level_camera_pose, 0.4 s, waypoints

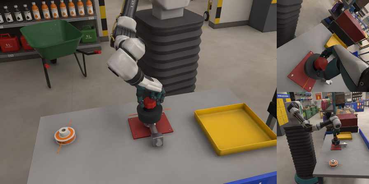R 26 519 689, 0 100 0, 93 0 36, 44, tips 15 15 125, 25 74 126, 5 75 126, -10 43 56, -22 42 51. Base. Camera 638, -2 56 83, 100 3 0
R506630422500600500593500536044t500500500i500500500m500500500r500500500l500500500 B500500500

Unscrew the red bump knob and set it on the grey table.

R506630422500600500590500456053t501497500i499508500m500506500r500497508l500498506
